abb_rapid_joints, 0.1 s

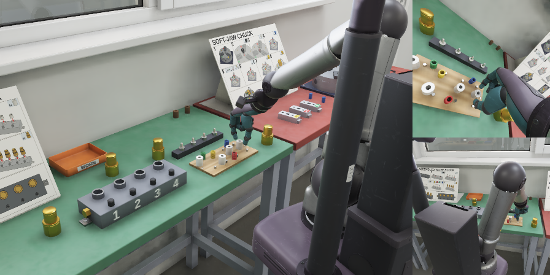R joints -113 -17 -118 121 -20 15 1, 487 -36 44, 0 0 -100, 99 11 0, 18, tips 15 24 124, 15 70 126, 6 44 74, -10 40 66, -21 39 60. Torso joints 478. Base. Camera -491 683 644, 77 -47 -44, -51 -86 2
MoveAbsJ [-113.4,-17.3,-118.1,121.5,-20.4,14.7,1.2], vmax, fine, tool0;
g_MoveTo 17.7;
Set_thumb [14.8,24.1,124.3];
Set_index [15.0,69.9,125.7];
Set_middle [6.3,43.6,74.3];
Set_ring [-9.7,40.3,65.9];
Set_little [-21.1,39.3,59.7];
Set_torso [477.9];
Set_base [0.0,0.0,0.0];

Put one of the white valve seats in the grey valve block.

MoveAbsJ [-113.8,-17.4,-118.4,121.7,-21.3,14.5,2.1], vmax, fine, tool0;
g_MoveTo 17.5;
Set_thumb [14.9,24.0,124.3];
Set_index [14.8,69.6,125.6];
Set_middle [6.1,43.8,73.8];
Set_ring [-9.8,40.2,65.8];
Set_little [-21.6,39.4,59.1];
Set_base [0.0,0.1,0.0];
